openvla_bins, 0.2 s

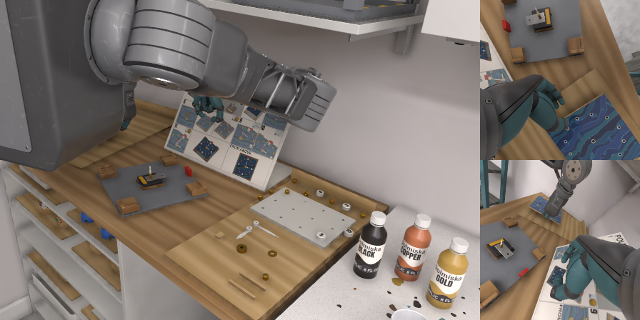R -94 -115 1215, -6 89 45, -74 -34 58, 19, tips 16 23 106, 17 71 108, 6 44 74, -10 41 66. L -420 -130 1324, -72 34 61, -48 -87 -9, 30, tips 15 -24 124, 24 -69 125, 6 -69 125, -10 -40 66. Base. Camera 1522, 6 -89 -45

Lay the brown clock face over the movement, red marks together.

128 128 128 128 128 128 51 128 128 128 128 128 128 128 128 128 128 128 128 120 139 138 128 128 128 79 128 128 128 128 128 128 128 128 128 128 128 128 128 128 128
